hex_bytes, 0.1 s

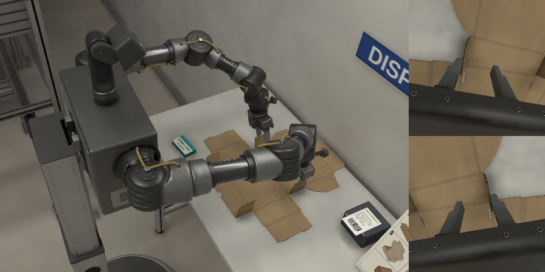R 393 1285 1081, 9 97 23, 47 16 -87, 49. L 284 1285 1283, 24 97 -6, 46 -17 -87, 52. Base. Camera 2260, 3 71 70, 100 -4 0

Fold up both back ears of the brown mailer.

7F87AF8358C47FB824D0F7F68538347347FC7DAD05800800800
